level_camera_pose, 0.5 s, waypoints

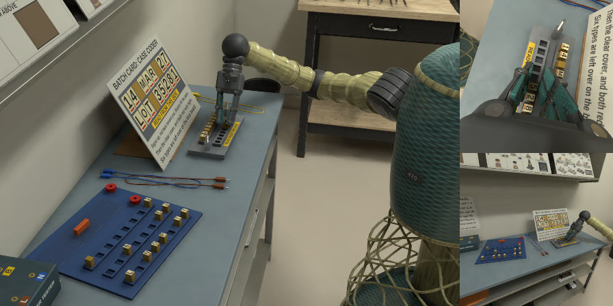R -9 872 1623, -14 84 -52, -97 0 25, 23. Base. Camera 939, 0 52 85, 100 -1 0
R498718656486584448403500525023 B500500500

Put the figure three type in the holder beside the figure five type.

R492708645486584448403500525026
